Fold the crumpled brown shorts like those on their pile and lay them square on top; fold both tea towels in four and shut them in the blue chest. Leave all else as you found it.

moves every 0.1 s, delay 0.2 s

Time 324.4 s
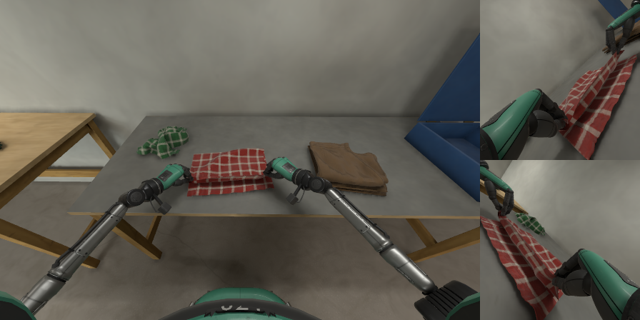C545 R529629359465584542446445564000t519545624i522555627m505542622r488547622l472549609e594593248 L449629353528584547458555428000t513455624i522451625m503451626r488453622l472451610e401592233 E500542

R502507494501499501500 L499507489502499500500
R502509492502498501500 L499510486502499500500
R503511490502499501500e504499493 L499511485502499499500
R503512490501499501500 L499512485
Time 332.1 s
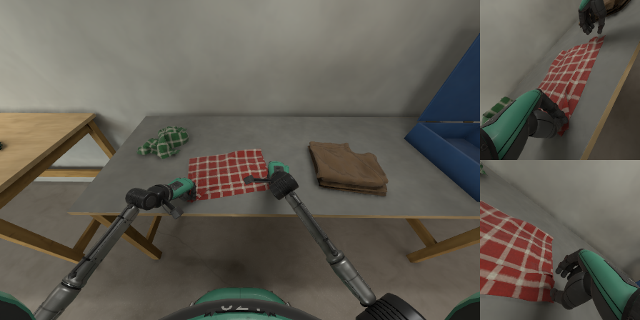C545 R532632355503596527513473595030t515525624i521569625m504570626r487569622l473571609e570604244 L453639337508598515451518414000t514450621i522453624m505450625r487453622l472451610e408597230 E500542

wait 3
R500503500499500500500
R500507501498500500500
R499510502497500500500
R499509502497500500500
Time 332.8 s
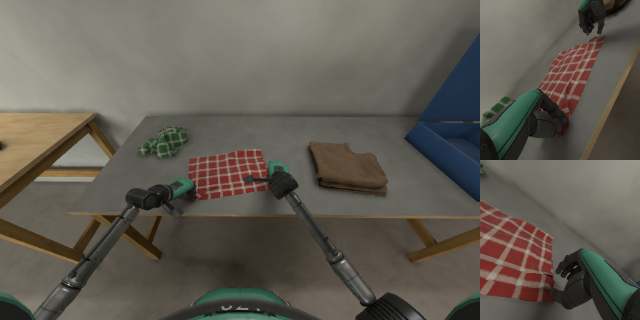C545 R532633355503596526513474596030t515525624i521569625m504570626r487569622l473571609e569604245 L453639337508598515451518414000t514450621i522453624m505450625r487453622l472451610e408597230 E500542

R500509501496500500500
R500509501497500501500
hold
hold
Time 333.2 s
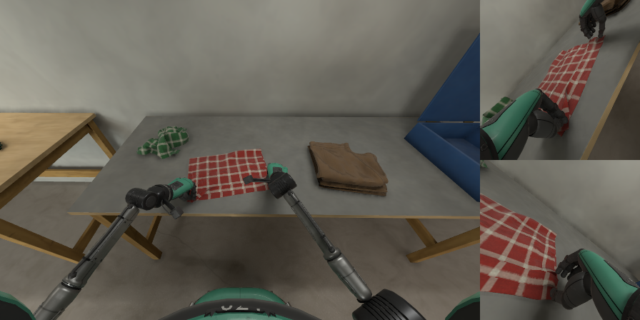C545 R531637356503598522513478597030t515525624i521569625m504570626r487569622l473571609e568604246 L453639337508598515451518414000t514450621i522453624m505450625r487453622l472451610e408597230 E500542

hold
R500500500
Rt500504500i500497500m500497500r500496500l500497500
Rt500505500i500495500m500494500r500494500l500495500
Ri500495500
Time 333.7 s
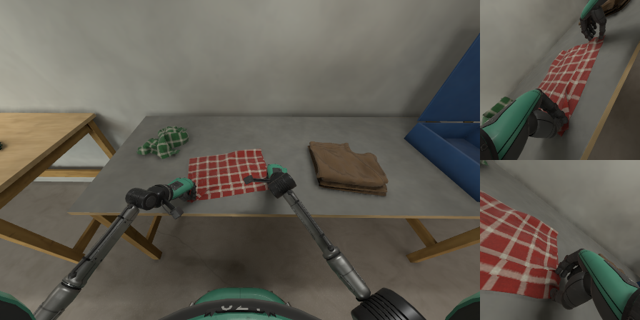C545 R531638356503598521513479597029t515525624i521569625m504569626r487569622l473571609e568604246 L453639337508598515451518414000t514450621i522453624m505450625r487453622l472451610e408597230 E500542

Rt501506499i500498499m500499499r500495500l500494500
Rt502514496i500494498m500497498r500496500l500495500
R500500501t500503500i500496500m500496500l500497500
Rt501507498i500496500m500497500r500498500l500498500
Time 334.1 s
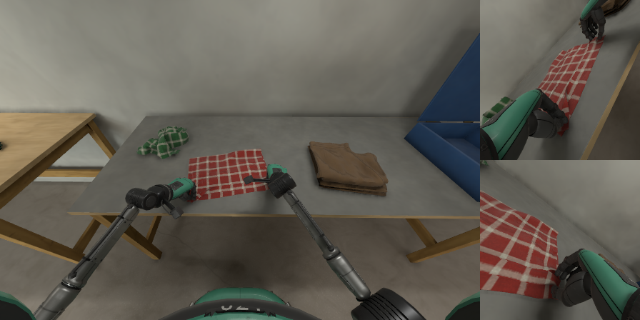C545 R531638356503598521513479597015t516534623i521563624m504564625r487562622l472564609e568604246 L453639337508598515451518414000t514450621i522453624m505450625r487453622l472451610e408597230 E500542

Rt502518493i499490497m500494498r500498500l500498500
Rt504532484i499482493m500490496r500496500l500496500
hold
Ri500485494m500494498r500497500l500497500
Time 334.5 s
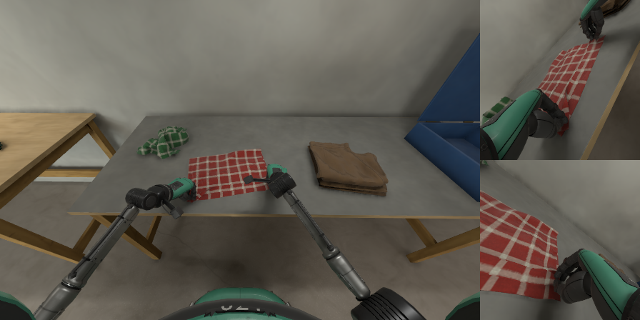C545 R531638356503598521513479597000t516549619i520556623m504557623r487559622l472561609e568604246 L453639337508598515451518414000t514450621i522453624m505450625r487453622l472451610e408597230 E500542

R500500501t503520488i499484493m501493497r500497500l500497500
Rt503521488m501493498l500497500
Ri498483493m500493498r500498499
Rm500493498r500498499l500498500
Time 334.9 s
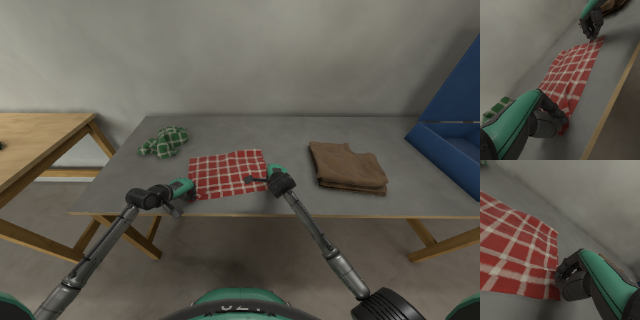C545 R531638356503598521513479597000t516549619i520556624m505554622r487555622l472557609e568604247 L453639337508598515451518414000t514450621i522453624m505450625r487453622l472451610e408597230 E500542

Rt504522487i501482492
Rt504523487i501481492r500498500l500498500
Rm500493498
Ri494485493m500495498r500498500l500498500
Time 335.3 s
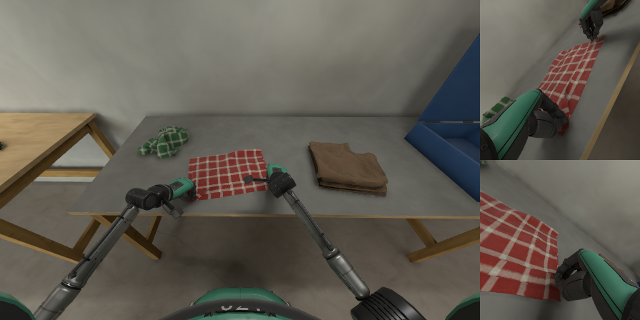C545 R531638356503598521513479597000t516554617i525553623m504551622r487553621l472555609e568604247 L453639337508598515451518414000t514450621i522453624m505450625r487453622l472451610e408597230 E500542

Rt503510494i495493497m500495498r500498500
Rt500481512i498506505m500501504r500496500l500495500
Rt502481512i501506504m501500503r500496500
Ri501501503m501498502
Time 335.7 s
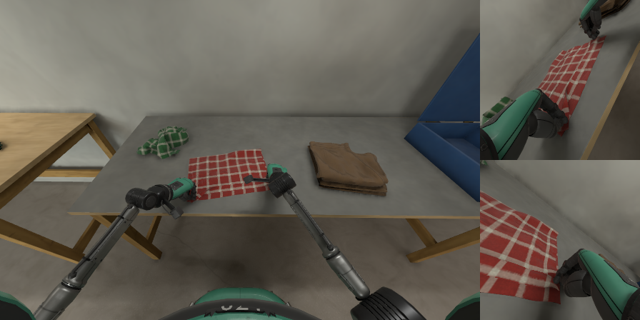C545 R531638356503598521513479597000t513563614i520548623m503550624r487550621l472552609e568604247 L453639337508598515451518414000t514450621i522453624m505450625r487453622l472451610e408597230 E500542

Rt502485508i500496499m501496500l501499500
hold
R500499500t502488506i498496499m501497499
R501496497503497499500t503501499i497489496m501493496
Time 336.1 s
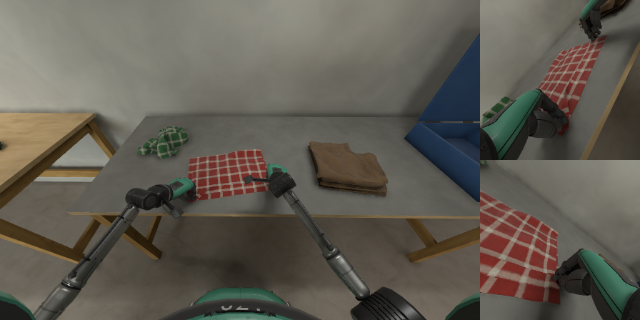C545 R531638356503598521513479597000t514560619i523552626m503549627r487547621l472549609e568604247 L453639337508598515451518414000t514450621i522453624m505450625r487453622l472451610e408597230 E500542

R502494496505494499500t505514490i496481491m502489493
Rt506519486i497477489m502487493
R501498499
Rt506515490m502492496
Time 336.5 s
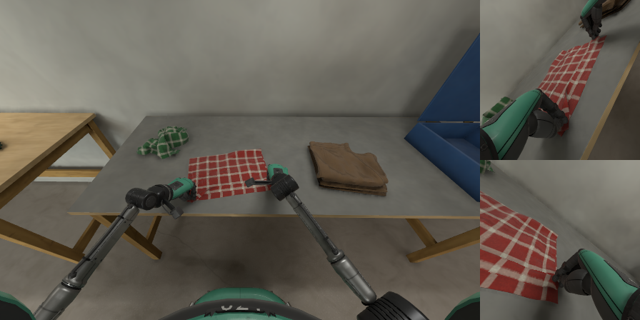C545 R532636355502597526508474596000t513563616i522548624m503545624r487547621l473549609e571603244 L453639337508598515451518414000t514450621i522453624m505450625r487453622l472451610e408597230 E500542

R500500500501500500500
hold
Rt501489505i499497498m500504500r500504500l500504500
Rt500487507i500499498m499507501 L500500500
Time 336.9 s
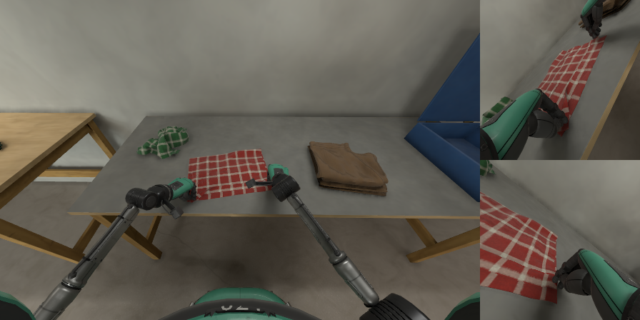C545 R532636355502596526508473596000t514563616i522548625m505542623r487547621l473549609e571604244 L453639337509598515451518414000t514450621i522453624m505450625r487453622l472451610e408597230 E500542

hold
Rt500487508i500498498
Rt499483508i501501499m499507503
Rt499482507m498507503
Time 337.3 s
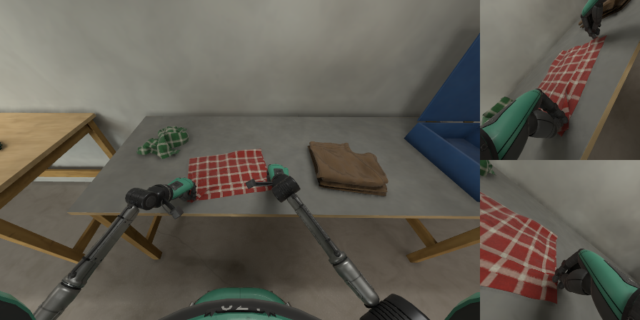C545 R532636355502596526508473596000t514563617i523549623m504544621r487551621l473553609e571604244 L453639337509598515451517414000t514450621i522453624m505450625r487453622l472451610e408597230 E500542

Rt498478507i501503499m498507503
Rt498480507i501503499
Rt498485505i501502499m499505502
R500498500t498485505i502502500m499506502r500501500l500501500 L500498500t506477486i497517492m500508496r500498500l499498500
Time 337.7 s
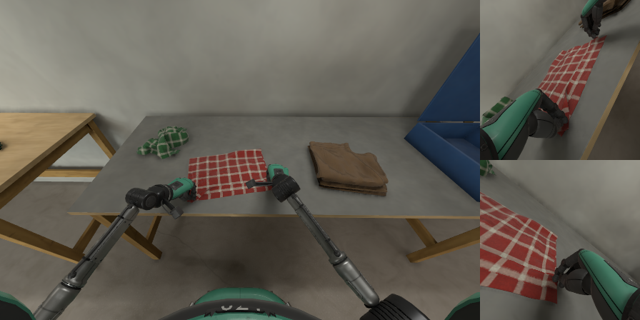C545 R532636355502596526508473596000t514559619i523548621m503546622r487551621l473553609e571604244 L453639337509598515451517414000t514450621i522453624m505450625r487453622l472451610e408597230 E500542

R500493500t497478508i502506502m499511503r500507501l499507500 L500493500t503496497i499500499m499495500r499488502l498491501
R501487500t496469509i502518503m498518503r500511500l499512500 L499486500t502523503i500478502m499480502r498472501l498473501
R503480500t496466508i503522503m498518502r501513500l500516500 L499480500500499500500t502535504i500468501m499467502r499468501l500470500
R505477500500498500500t496470505i502519502m499515501 L500480501499496500500i500469501m500473501r501480499
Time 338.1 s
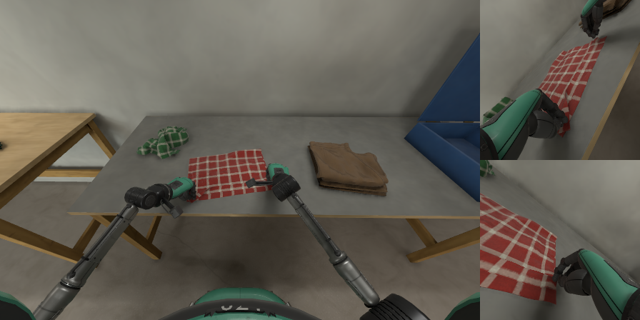C545 R532634355502596526508473596000t514553622i525552621m503552623r487557622l472559609e572603244 L453637337509598515451517414000t513451620i522449625m504445625r486441623l470441611e407596230 E500542

R507478500500496500500t500487500i500509501m499510501r500505500l501508500 L502486501498490500500t500522501i499482499r502490498l501488499
R509482500500494500500t501496499i499502501r500505500 L504492501496485500500r501496499l501494499
R511485500500494500500t502499499i498500501 L506496501495483501500l501496499
R512487500500494500500t502500499i498499501m500501500 L507496501496483501500t500502500r500498500
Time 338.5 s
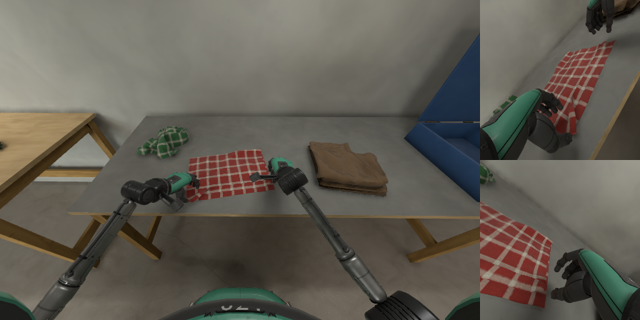C545 R535625355501596527503473596032t511523627i526571624m501570625r488567622l473572609e576602245 L453631337507599513462515409053t515487624i521418626m504418626r487419622l471417610e410598230 E500542

R514488500499493500500t502500499i498499501 L509496502496483501500
R515489500500493500500i498499501r500501500 L510497501496483500500
R517489500500493500500t501500499i498499500 L511497502496483501500
R517490499500494500500 L511498502496483501500
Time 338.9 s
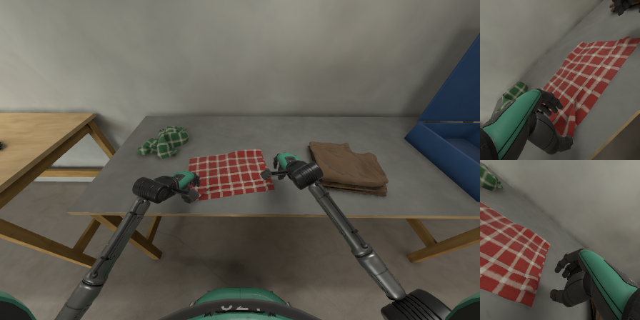C545 R540620355499596526494474596032t513524626i524570625m501571625r488569621l473572610e583599246 L456630337504600508485509401056t515489624i521418625m504418626r487417622l472415609e420603232 E500542

R518490499500494500500i499500500 L511498502495483501500
R519491500500494500500t501500500 L511498501495483500500e516503513
R520490500499493500500 L510498501496483500500e508500516
R520489500499493500500 L508499501496483501500e503498518
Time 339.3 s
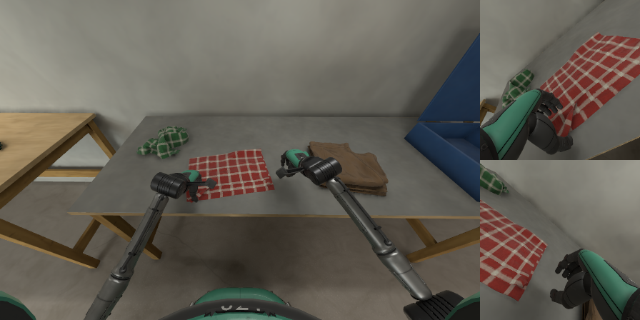C545 R547616355497596526486473595032t514524625i522570625m501571625r488569621l473572610e591595245 L461629338502600502509502400056t515489624i521418625m504418626r487417622l472415609e430605236 E500542

R520488499500493500500i499500500 L507499501496484501500e504498519
R520487499500494501500t500501499 L506500501496485501500e503497518
R521486499500494501500 L504503501497489500500e501498513
R522485499500494500500 L502507501498493500500e500498507
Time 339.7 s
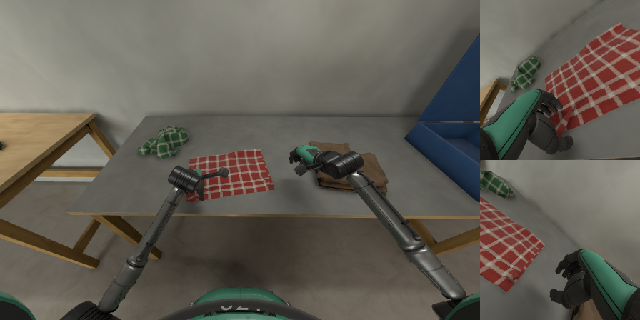C545 R556612355494597525477474594032t514524625i521570625m501571625r488569621l473572610e600590244 L464629338501600497532497405056t515489624i521418625m504418626r487417622l472415609e431604243 E500542

R523484497500494500500 L501515499e499500500
R521484497500494500500 L501519499
R517487497500495500500 L501518499500500500500
R512491499 L500512499
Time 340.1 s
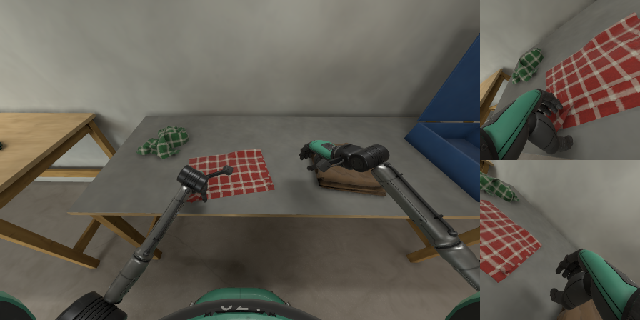C545 R564605354491596525469474591031t514525624i521570625m501571625r488569621l473572610e608583243 L464634338502600495538495407056t515489624i521418625m504418626r487417622l472415609e431604244 E500542

R506495499499499500500t501500500 L500506500
R501498500
hold
hold
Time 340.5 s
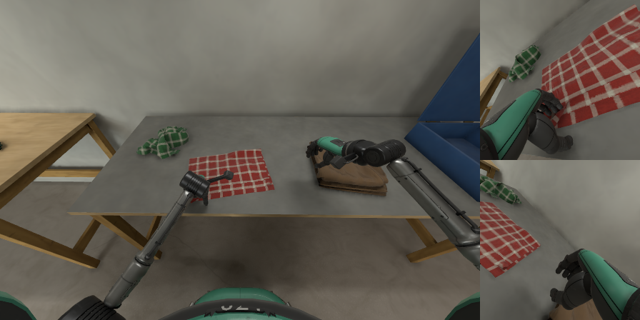C545 R568603353491597524467474591031t515525624i521570625m501571625r488569621l473572610e610580243 L464637338502600495538495408056t515489624i521418625m504418626r487417622l472415609e431604243 E500542

L504499499
L509499499
L512500499e503499504
L512500500e499498507
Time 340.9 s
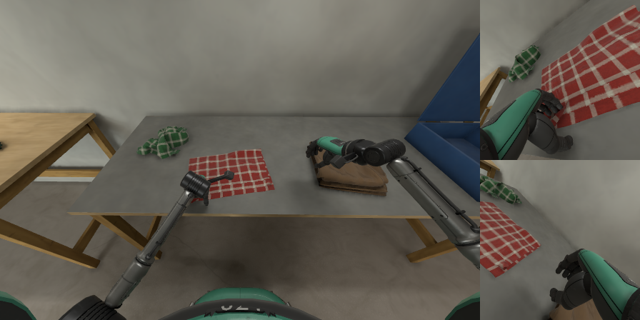C545 R567603353491597524467474591031t515525624i521570625m501571625r488569621l473572610e610580243 L466637338502600495538495408056t515489624i521418625m504418626r487417622l472415609e432604244 E500542

L514500501e498497510
L518500502e502498512
L520500503e503497513
L520500503e503497515
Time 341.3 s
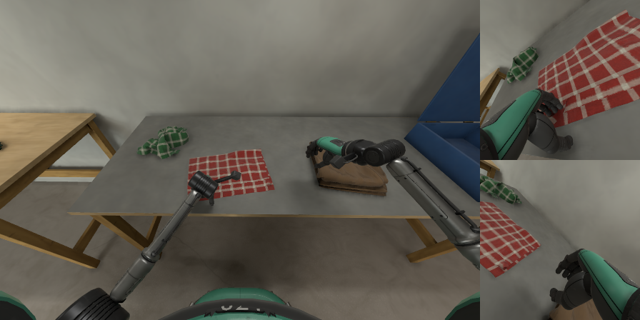C545 R567603353491597524467474591031t515525624i521570625m501571625r488569621l473572610e610580243 L472637338502600495538495408056t515489624i521418625m504418626r487417622l472415609e433604247 E500542

L520499503e505497514
L520500503e505496514
L520499503e503494516
L520500503e501493517
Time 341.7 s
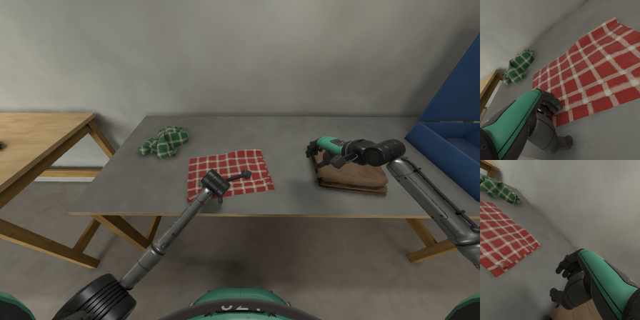C545 R567603353491597524467474591031t515525624i521570625m501571625r488569621l473572610e610580243 L480637339502600495538495408056t515489624i521418625m504418626r487417622l472415609e434602253 E500542

L520500503e503494517
L519499503e507496513
L512500502e506498507
hold
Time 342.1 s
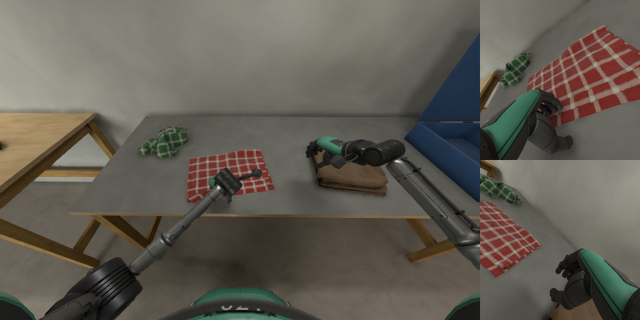C545 R567603353491597524467474591031t515525624i521570625m501571625r488569621l473572610e610580243 L488637340501600495538495408056t515489624i521418625m504418626r487417622l472415609e436600260 E500542

hold
hold
R495504501t500502500i500498500m502499500r500498500l500498500 L499497499t500497500i500503500m500503500r500503500l500504500
R490508502499499499500t500504500i500496500m502494500r500495500l500495500 L500493500t500495500i500505500m500506500r500505500l500506500
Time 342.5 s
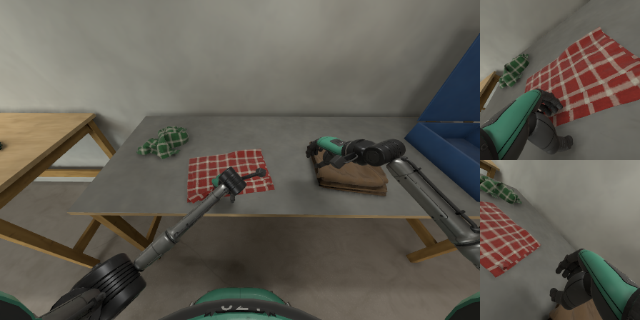C545 R567603353491597524467474591031t515525624i521570625m501571625r488569621l473572610e610580243 L489637341502600495538495408056t515489624i521418625m504418626r487417622l472415609e437600260 E500542

R484513503497498499500m501491500 L499490500t500495500i500505500r500505500l500506500
R479516504496498499500t500504500i500496500m501497500r500495500l500495500 L498487500t500495500i500505500m500506500r500505500l500506500
R476518504496498498500t500503500i500496500m500496500l500496500 L497486500t500496500i500505500m500506500r500505500l500506500
R475518504496497498500t500503500i500496500m501498500 L497486500t500496500i500505500m500506500r500505500l500506500
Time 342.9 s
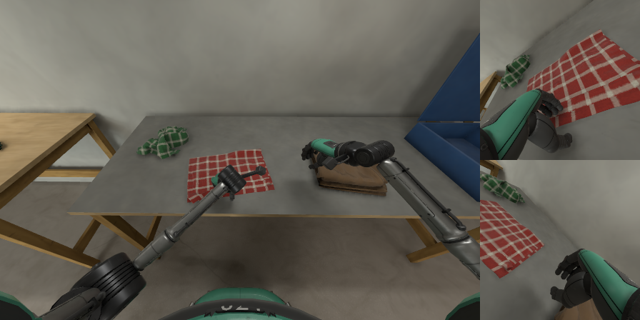C545 R562608355492597521465478591022t515529624i521566625m503564625r488564621l472567610e607583246 L489634341502600495538495408045t515484624i521423625m504424626r487422622l472422609e436599261 E500542

R476518505496497498500t500503499i500499500m501499500r500499500 L496489500t500496500i500505500m500506500r500505500l500506500
R477518505495497498500t501515496i500493498m501496499 L495491500500501500500t500496500i500505500m500506500r500506500l500506500
R478515504496497498500t500501500i500499500m501500500 L492494500501506500500t500496500i500505500m500506500r500506500l500505500
R480511504497498499500t501509497i500495498m500497499 L490496500503511500500t500496500i500505500m500506500r500506500l500505500
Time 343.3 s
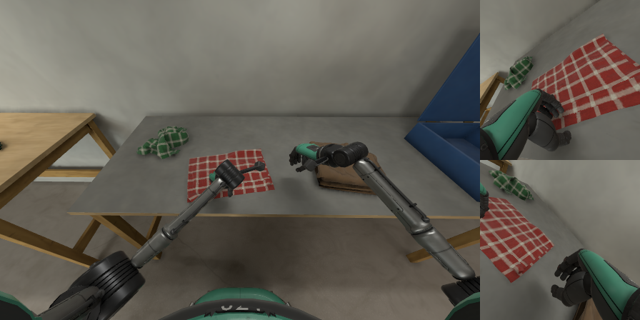C545 R552616356494599514460485591013t516535623i521561625m504562625r488562621l472564610e601586252 L488629341502600495537495407033t515479624i521430625m504432626r487429622l472430609e435599261 E500542

R481509504498498499500t499493502i500502501m500500501 L485499499504515499500t500495500i500505500m500506500r500506500l500505500
R482507504498498499500t500502500i500499500m500499500 L481500499504517499500t500495500i500505500m500506500r500506500l501505500
R483506504498498499500t500509497i500496499m500498499 L477500499504517500500t500495500i500505500m500506500r500506500l501505500
R484506503497498499500t499496501i500502501m500501500 L475499499505517500500t500495500i500505500m500506500r500506500l500505500
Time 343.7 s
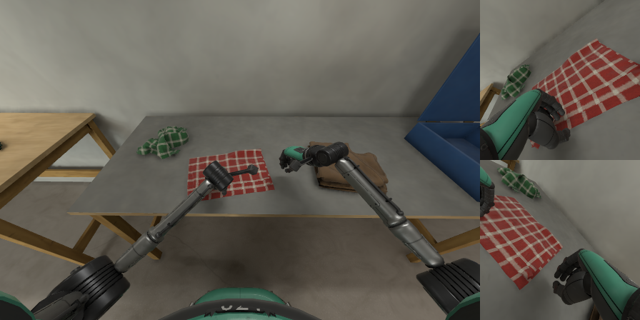C545 R544620358495599510457489590009t516536623i521560625m504561625r488562621l472564610e595588257 L482628341502600500519499402021t515474625i521436625m504439626r487437622l472436609e425598258 E500542

R485505504498498499500t499493502 L474499498505517499500t500495500i500506500m500506500r500506500l500505500
R484505504498498499500 L472499498504517499500t500495500i500506500m500506499r500506500l500505500e458484486
R485504504498498499500 L472499498504517499500t500495500i500506500m500505499r500506500l500505500
R486505503497498499500 L472500499504518500500t500495500i500506500r500505500l500505500
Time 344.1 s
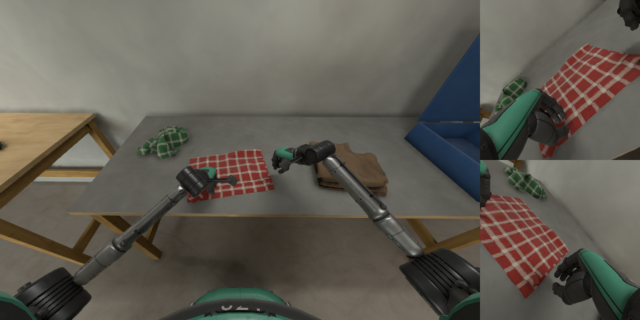C545 R538622359497600507455493589013t515534624i521561625m504561625r488562621l472564610e591589261 L472628340503600506495506400008t515468625i521442626m504446626r487444622l472442609e410594252 E500542

R489506503498498499500 L474500499504518500500t500494500i500506500
R490507502498498499500 L475500499504517499500t499494499
R493508502498498499500 L479500498504517499500t499494499
R494509502498499499500 L483500498504516499500t500496499i500503499m500501500
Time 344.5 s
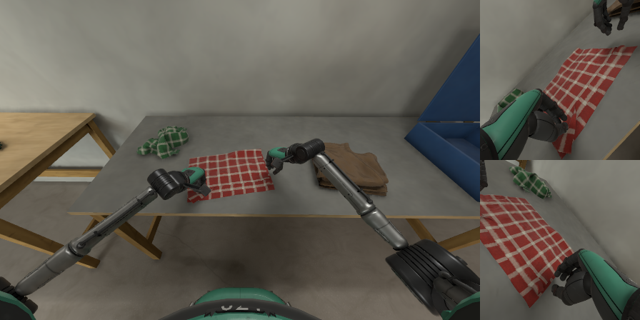C545 R533625360498600503452497588014t515533624i521561626m504562625r488562621l472564610e587589265 L461628340505599511471512405000t515461625i521449626m504449625r487449622l472447609e395585247 E500542

R496514501498499499500 L489504498504514499500t502485494i499509496m500504498
R498519500499499499500 L492510498503511499500t502481492i499512495m500505497
R500523500 L495519496t501490497i500506498m500502499
R500525500 L496524495t501499500i500503499m500500501
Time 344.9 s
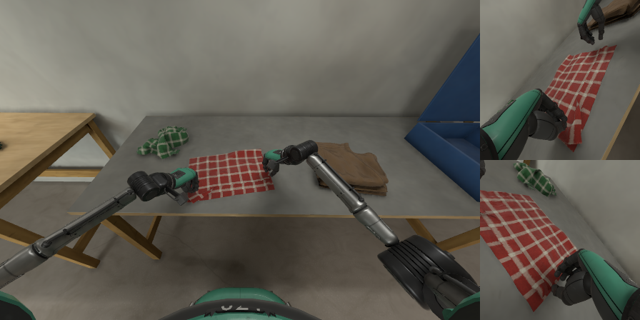C545 R531630361500600500450500587014t515533624i521561626m504562625r488562621l472564610e585590266 L456630339508599515453517414000t514457623i521450625m504451624r487449622l472447609e388577245 E500542

R500522500500500500500 L496523494500500500500
R500516499 L496516495i500502499
R500508499 L497508496i500502499
Lt502484494i499511496m501504498r500504500l500504500
